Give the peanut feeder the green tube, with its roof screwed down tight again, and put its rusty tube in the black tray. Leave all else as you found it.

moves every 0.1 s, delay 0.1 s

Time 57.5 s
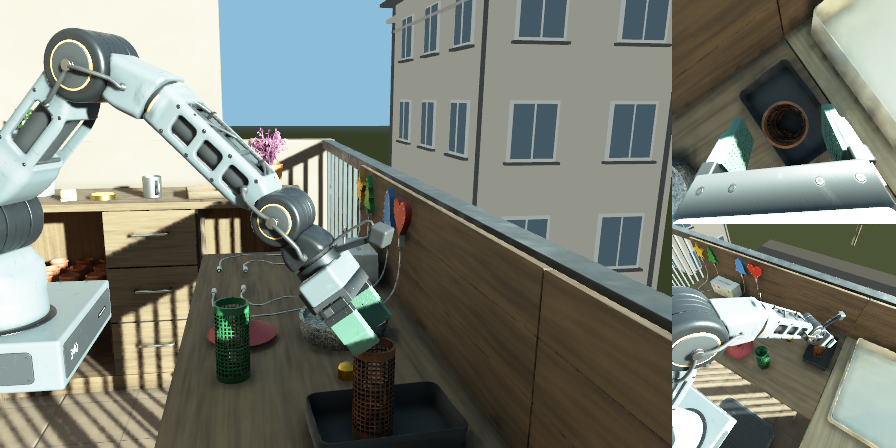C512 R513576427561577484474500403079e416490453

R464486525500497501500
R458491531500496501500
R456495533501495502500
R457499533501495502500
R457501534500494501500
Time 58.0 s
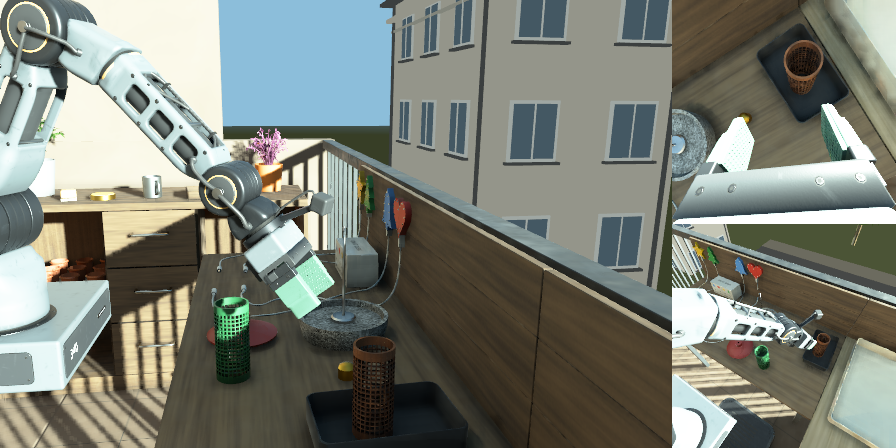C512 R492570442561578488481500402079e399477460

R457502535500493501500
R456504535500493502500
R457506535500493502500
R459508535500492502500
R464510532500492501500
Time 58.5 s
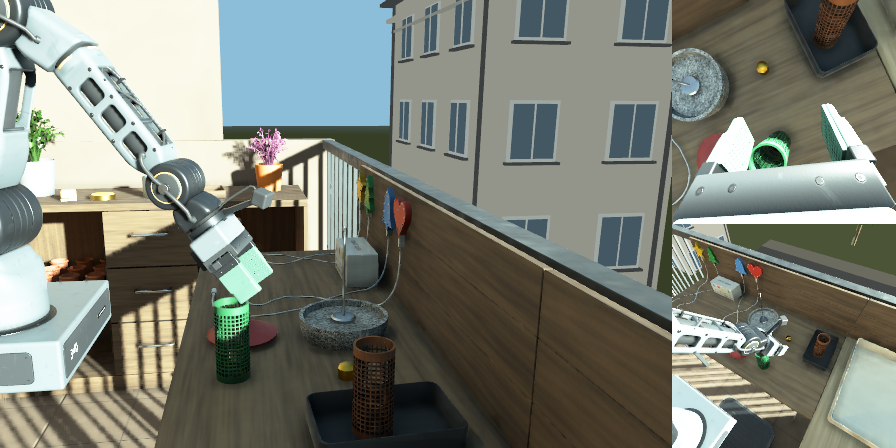C512 R469571460561580496494500400079e381470466

R473513525501493501500
R484512516501495501500
R493506508
hold
hold
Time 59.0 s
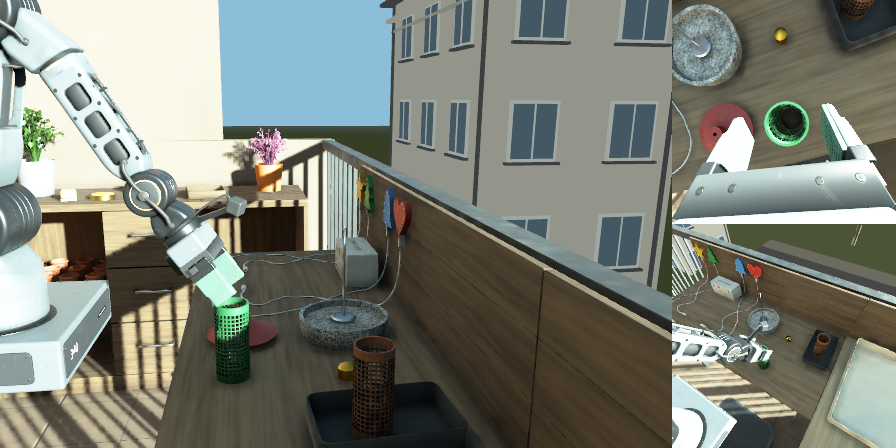C512 R459576469560580502502500400079e375469467

hold
hold
R504510500
R507519500
R507521499
R505516499500501500500
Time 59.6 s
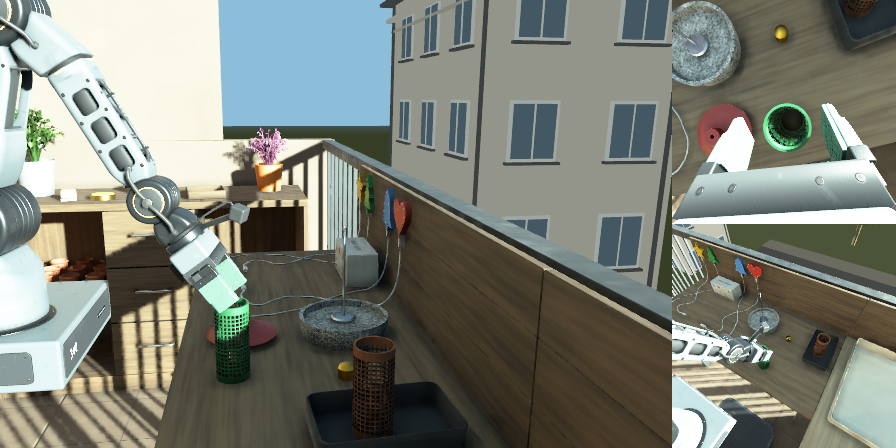C512 R460580469560580502503500400079e381470467

R503509500
hold
hold
hold
R500500500500500500471
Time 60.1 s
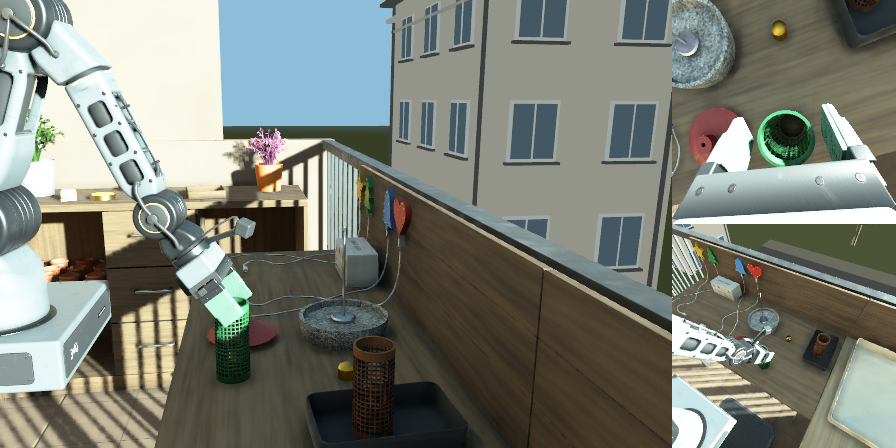C512 R462585469560580501502500400079e387472467

hold
hold
hold
hold
hold
hold
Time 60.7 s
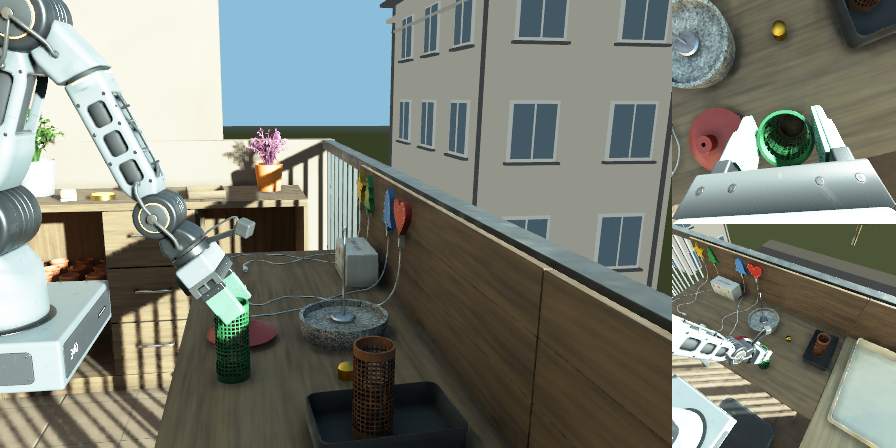C512 R462585469560580501502500400057e387472467

hold
R500497500
R500486500500500500490
R501472501500499500500
R505458505500498500500
R511451510500497500500
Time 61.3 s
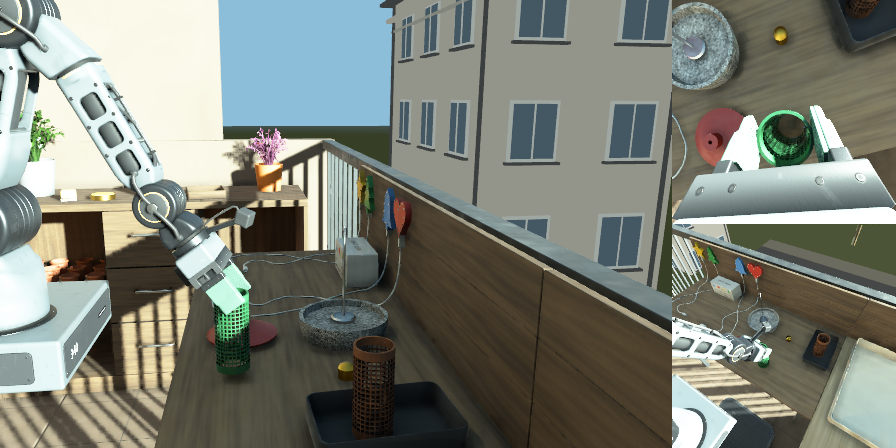C512 R462579469560580502502500400056e381470467

R517450516500496500500
R521453521500494500500
R525455525500494500500
R527458527500494500500
R530462528500493500500
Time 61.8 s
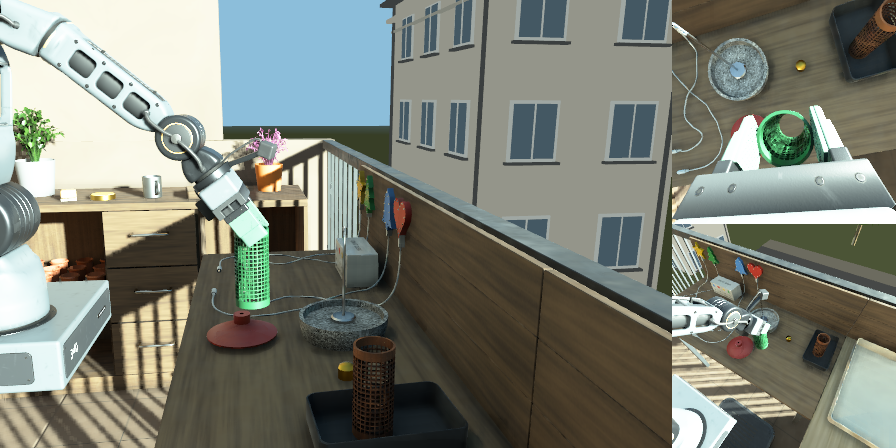C512 R471553479559581506510500401056e368469468

R531464530500493499500
R533466532501494499500
R533469533501494500500
R535472534500494500500
R536474534500494499500
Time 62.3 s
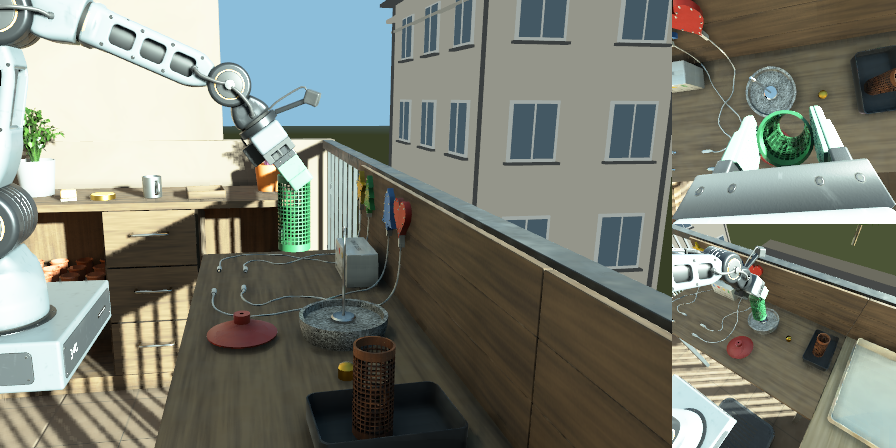C512 R488533495558581513522500402056e379470470

R536479534500495499500
R534485533501495499500
R527497526
R518505517500498499500
R509505508
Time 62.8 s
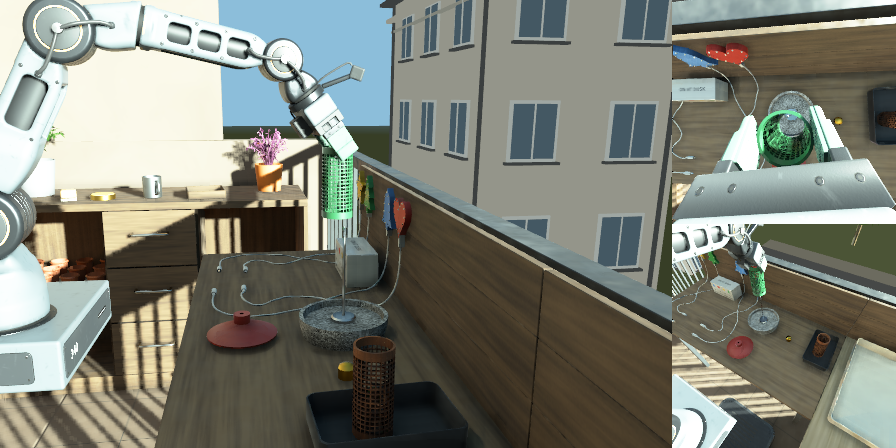C512 R505525513556581518530500405056e396476477

R503502503500499500500
hold
hold
R500512499
R500526498
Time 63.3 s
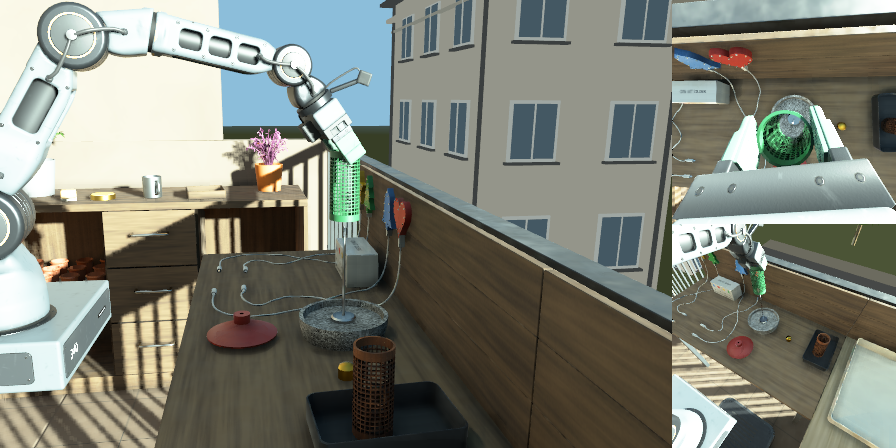C512 R508526515556581519532500405056e399478478

R501538499
R500545499
R500549500
R500550500
R499550500
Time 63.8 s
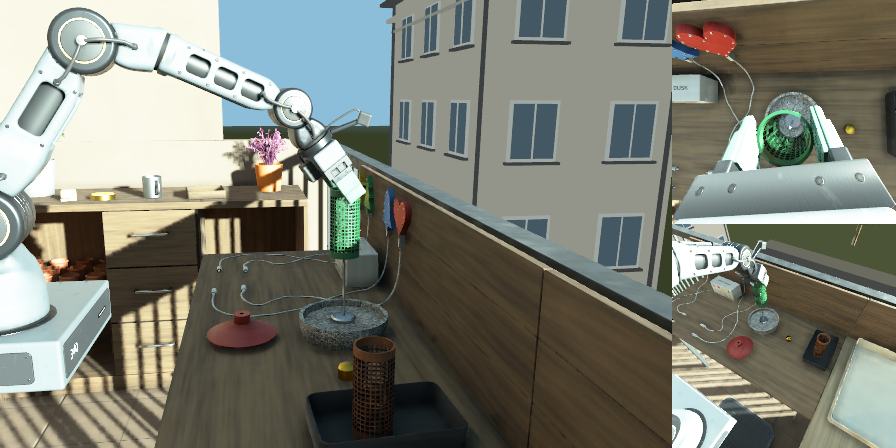C512 R508547515556580519532500405056e403480480

R499548500
R500541500
R500535500
R500525499
R499518499
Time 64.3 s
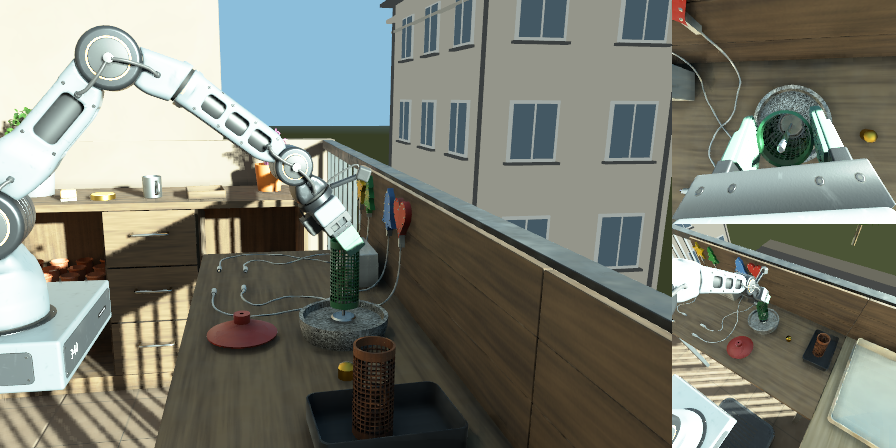C512 R508571515556580519532500405056e411486482

R499511500
R500508500
R500506499
hold
hold
R500502500
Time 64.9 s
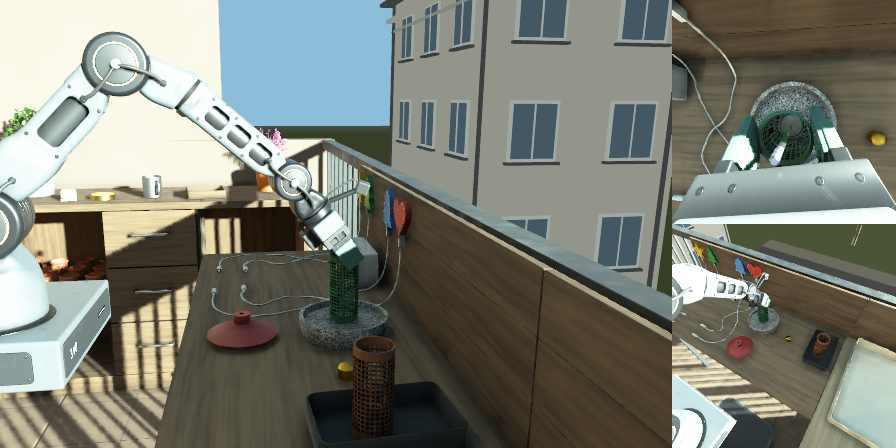C512 R508576515557580519532500405056e413488483

R500499500500500500500
R499498500500500499500
R498498500500500498500
R498500500
R500503500
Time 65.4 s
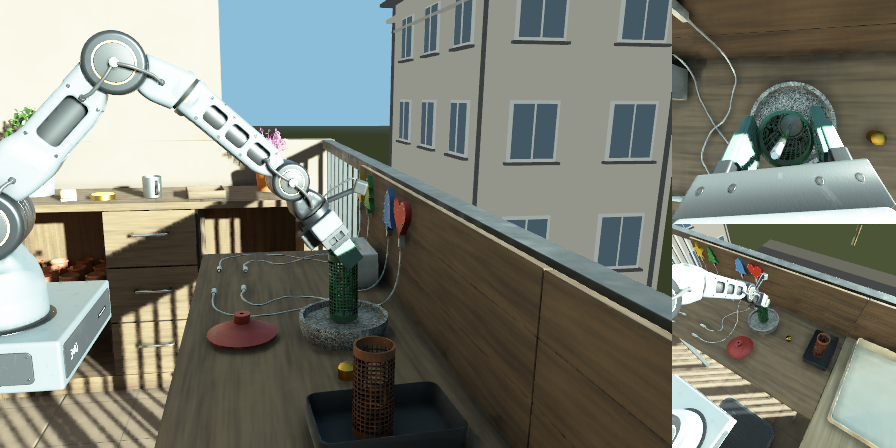C512 R507576515558579519532500405056e412487483

R500504500
R500504499
hold
hold
R500501500500500500522
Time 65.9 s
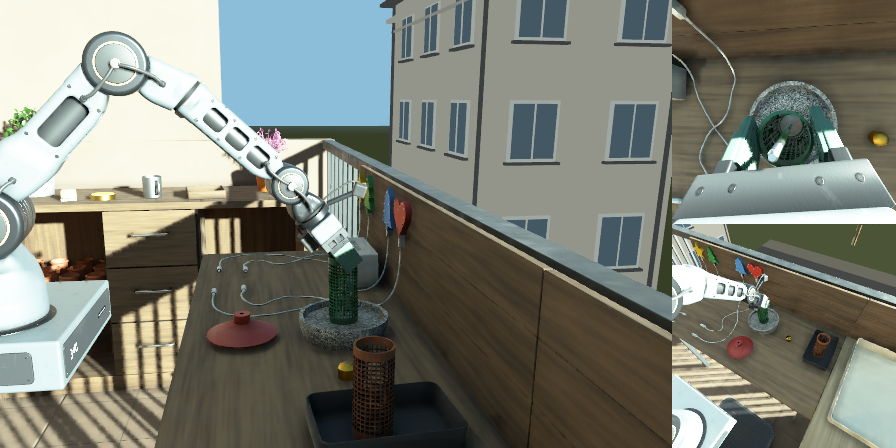C512 R507577515558579519532500405056e413487483

hold
hold
hold
hold
hold
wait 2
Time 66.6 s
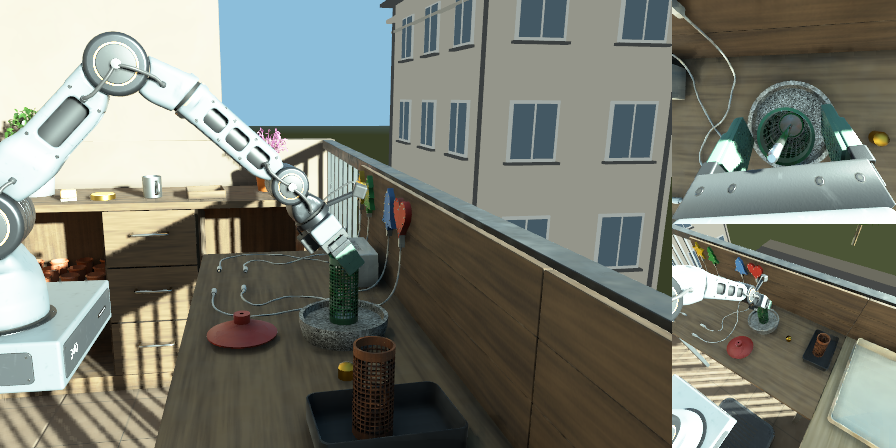C512 R507578515558579519532500405078e413487483

R499498500
R495488498
R490477497
R483477495
R477484495500499501500
R465497495
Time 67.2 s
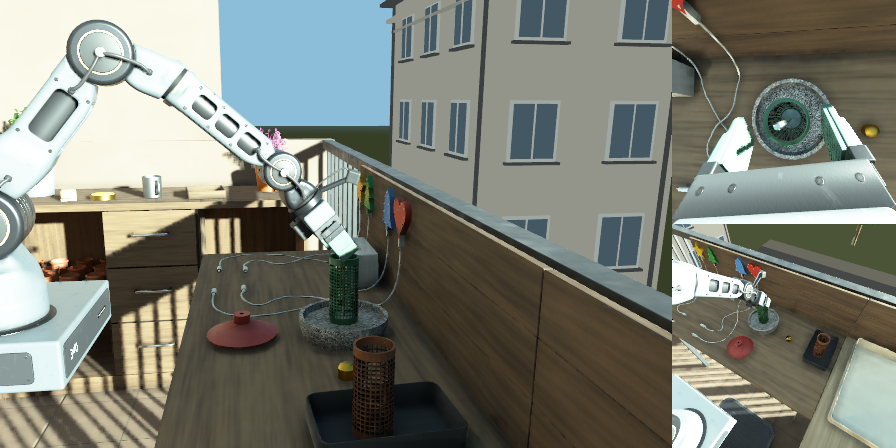C512 R503570513558579519532500405078e407483481

R454509494499498502500
R450517494499498502500
R450522494499498502500
R451526495499497502500
R452528496499496502500
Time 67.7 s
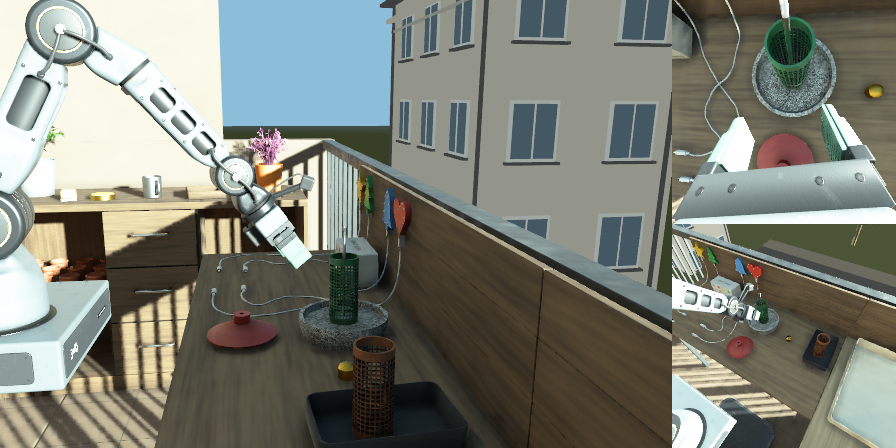C512 R479575510555581520535500406078e394475478

R454530496499497502500
R457531497499497502500
R468530499500497502500
R479526500500497501500
R490515500
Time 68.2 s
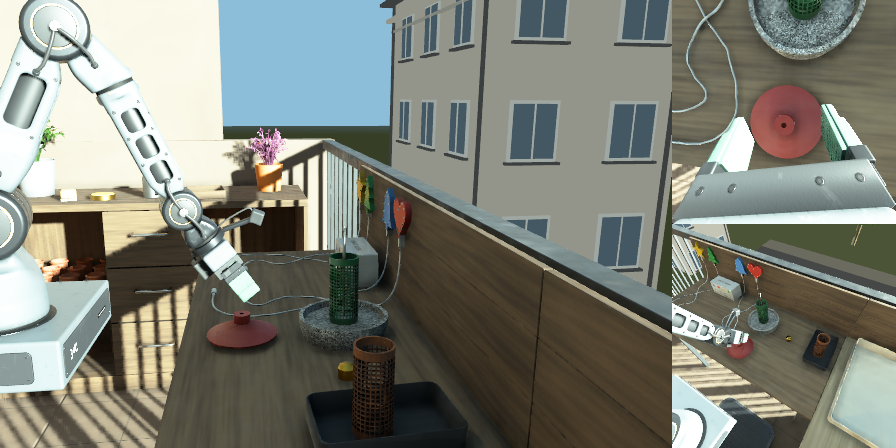C512 R457590508552582523540500409078e393475479

hold
R500500500500500501500
hold
hold
R505510502500500500468
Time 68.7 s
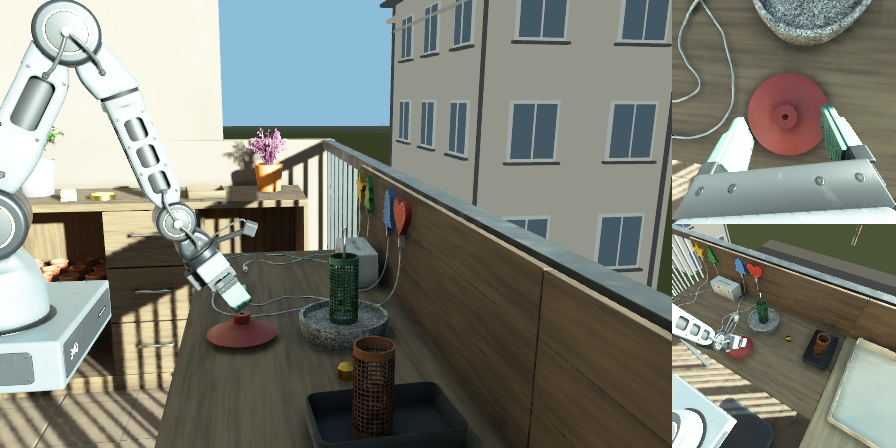C512 R454594508551583523542500409078e395476481

R510520505
R511522506
R508516504
R505509502
hold
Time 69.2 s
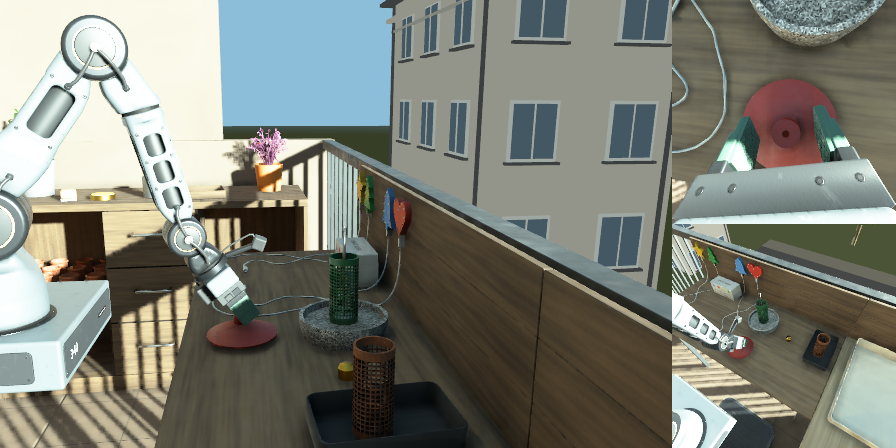C512 R458603510551583523542500409059e404482485

hold
hold
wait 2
R500500500500500500460
R500500500500500500460
R500500500500500500460
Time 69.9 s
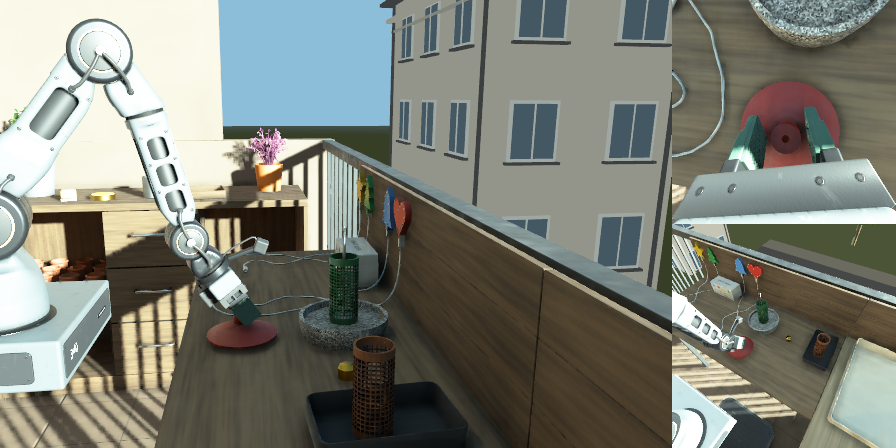C512 R459603510551583523542500409046e405482485

hold
R500500500500500500461
hold
hold
hold
R500493500
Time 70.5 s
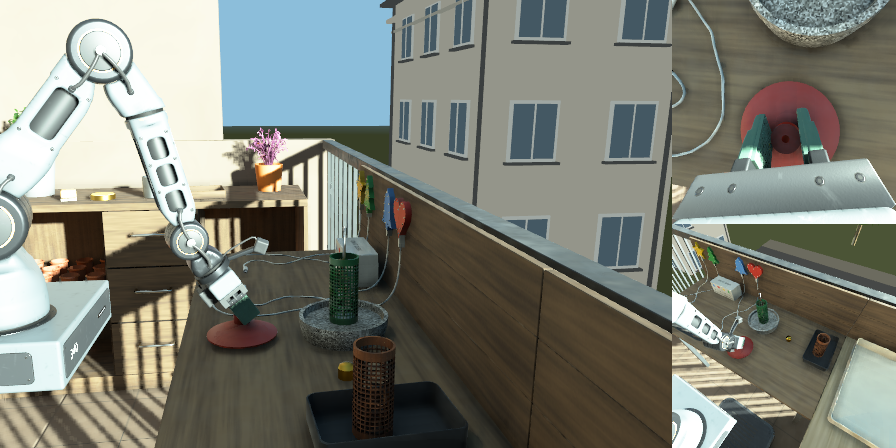C512 R459603510551583523542500409031e405482485

R500481500
R501467500
R504457500
R509452500500501500500
R514451501
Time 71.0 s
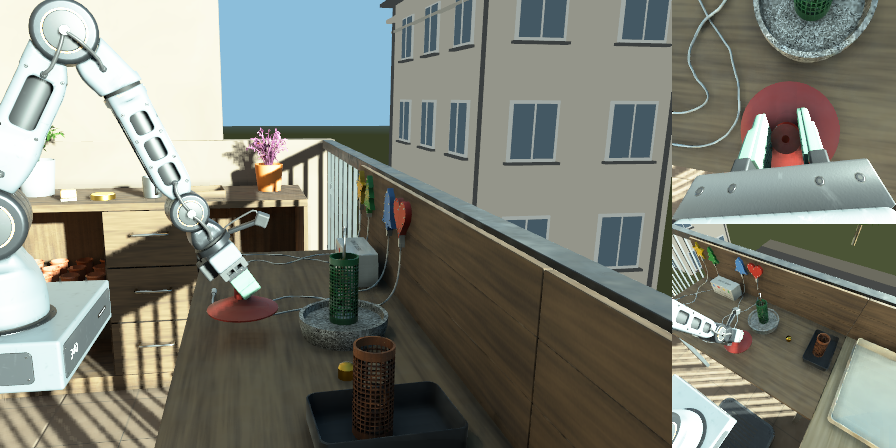C512 R460588511551583523542500409031e394476480

R518452502500502500500
R522453502500502500500
R527455502500502500500
R531458502500502500500
R535462503500503500500
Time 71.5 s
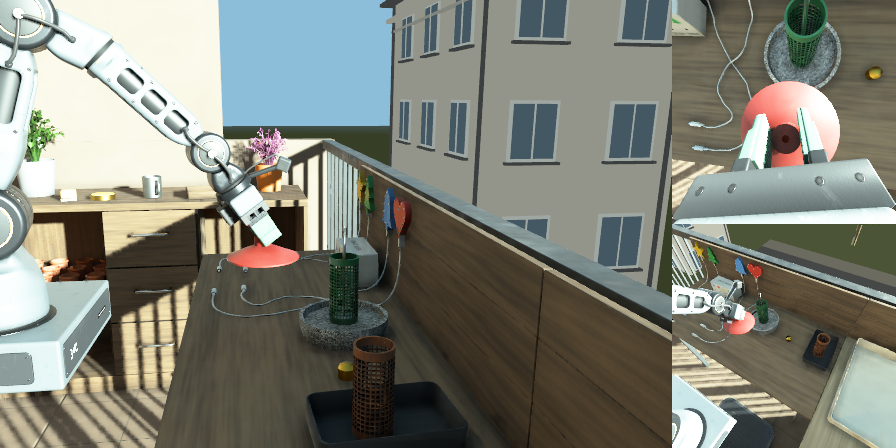C512 R471562512551583521538500408031e382471474

R538464503500503499500
R541468503500502499500
R543472504500502499500
R544477504500503500500
R545484504
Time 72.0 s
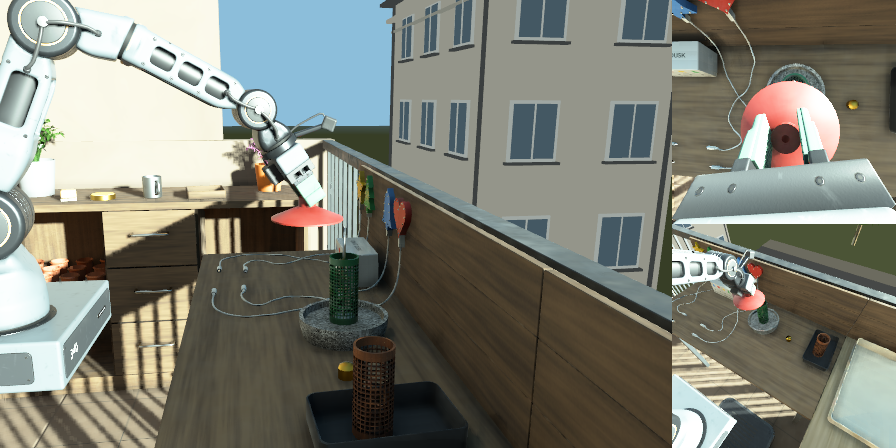C512 R493545514552583519534500406031e390473476

R538495503500502499500
R527506503
R515509502
hold
hold
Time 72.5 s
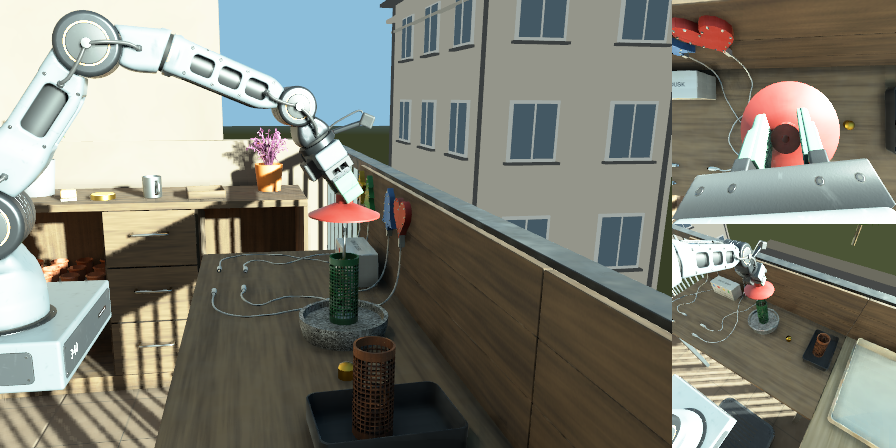C512 R508545515553583517532499405031e403480480

hold
hold
R500504500
R500509500
R500512500
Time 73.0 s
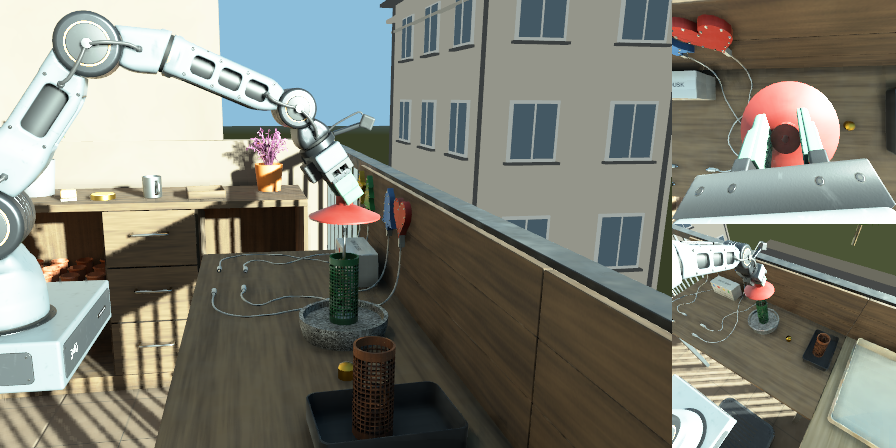C512 R508546515553583517532499405031e404480480

R500512500
R500518499
R500525499
R500529500
R500528500
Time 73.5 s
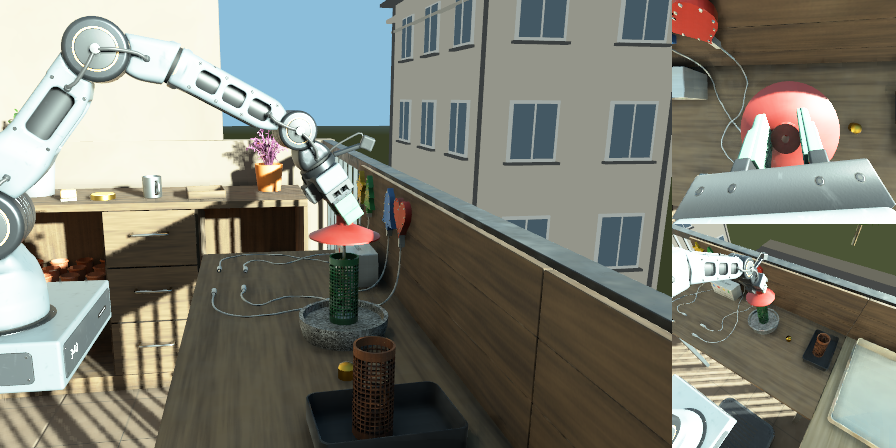C512 R508557515553583517532499405031e406482481

R500521500501500500500
R499513500
R499506500
hold
hold
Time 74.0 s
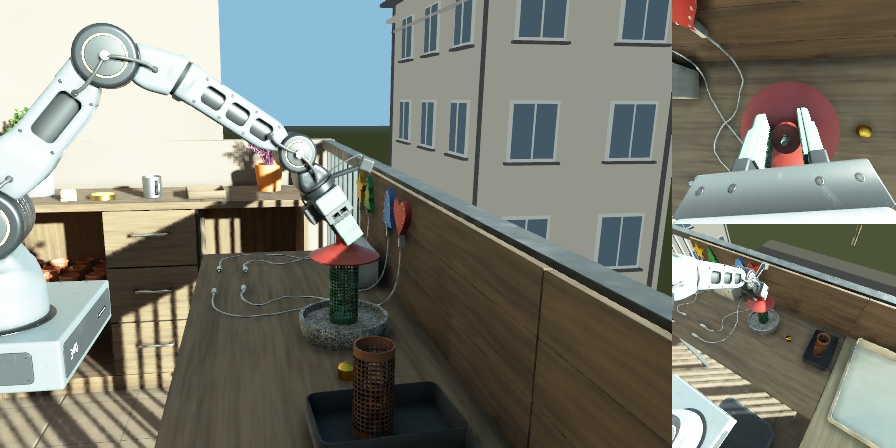C512 R508565515553583518532500405031e409485482

R500501500500500500521
R500500500
hold
hold
hold
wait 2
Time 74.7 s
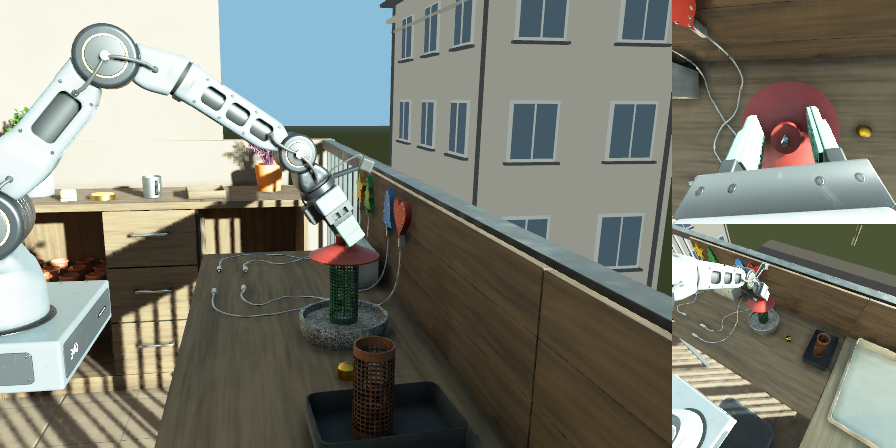C512 R508565515553583518532500405052e409485482

R500498499
R496489498
R491479496500501501500
R488474492499501503500
R489476485498502505500
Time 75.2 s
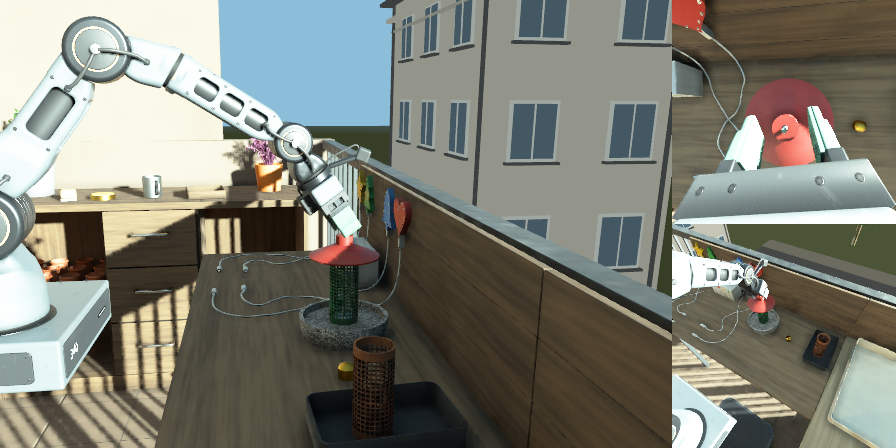C512 R505559514553583517531500405052e406482481

R493487473498505507500
R497501463498507509500
R500515458498508510500
R502525457498509511500
R503531459498508511500
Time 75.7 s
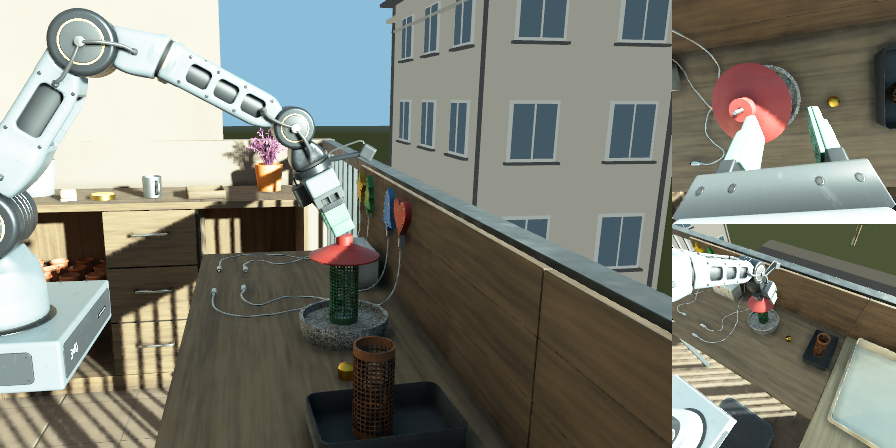C512 R503558496541591509520501402052e404480476

R503535461498508511500
R503537465498507511500
R503539469498506511500
R503542473499506511500
R503544477499505511500
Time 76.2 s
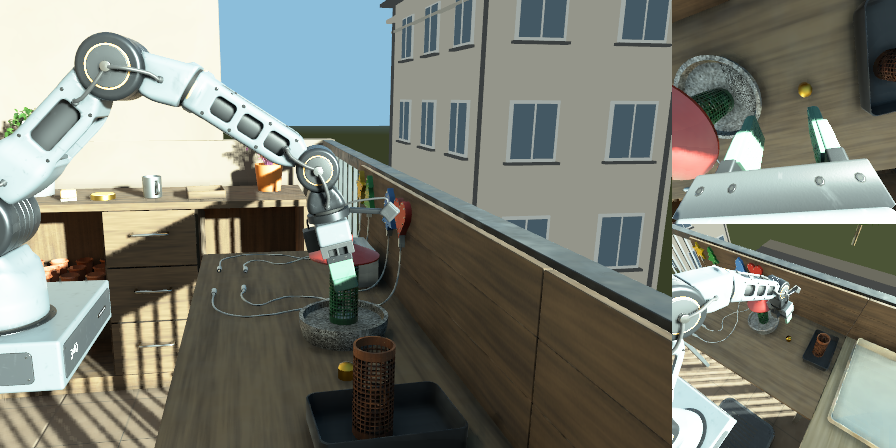C512 R505578477521598502507500400052e417489471

R502546481499504511500
R501546486500503510500
R500541491500502509500
R500534496500501507500
R500520499500500504500
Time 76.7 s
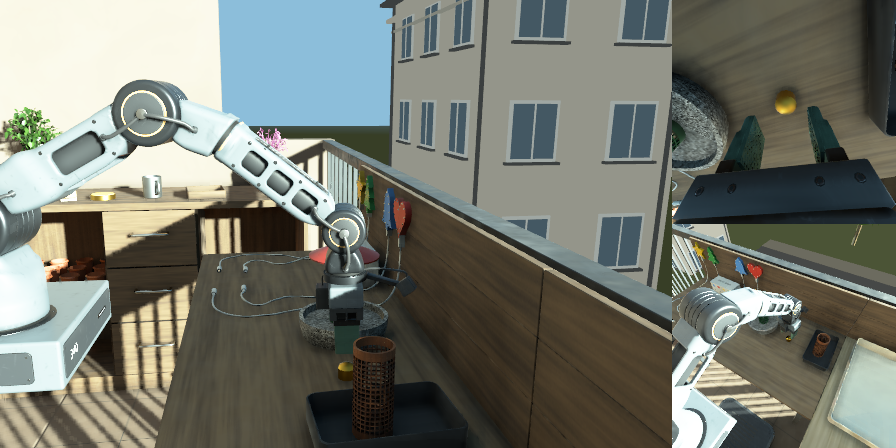C512 R505602469502600500501500400052e431505467

hold
hold
hold
R500500500
R500505500499500500492
R500514499
